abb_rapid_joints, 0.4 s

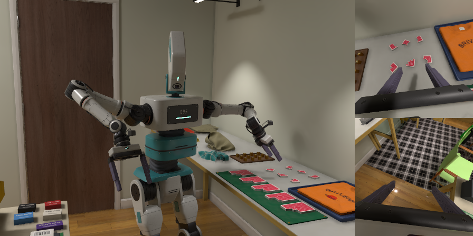R joints 31 121 -50 138 -110 31 45, 381 -421 164, 57 1 -82, 0 -100 -1, 128. L joints 54 85 -64 130 -133 102 116, 365 506 135, 18 59 -79, 96 -29 0, 80. Torso joints 385. Base. Camera 1514 -1039 664, -80 58 -17, 59 81 2
T_ROB_R: MoveAbsJ [30.8,120.6,-50.3,137.6,-109.7,31.4,45.2], vmax, fine, tool0;
T_ROB_R: g_MoveTo 127.6;
T_ROB_L: MoveAbsJ [54.3,85.1,-64.2,129.6,-132.5,101.6,115.5], vmax, fine, tool0;
T_ROB_L: g_MoveTo 80.0;
Set_torso [385.3];
Set_base [0.0,0.0,0.0];

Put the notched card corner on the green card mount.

T_ROB_R: MoveAbsJ [30.6,120.3,-49.9,137.5,-109.6,31.9,45.3], vmax, fine, tool0;
T_ROB_L: MoveAbsJ [54.2,85.5,-64.2,129.8,-132.5,101.3,115.6], vmax, fine, tool0;
Set_base [-1.7,0.0,-1.2];
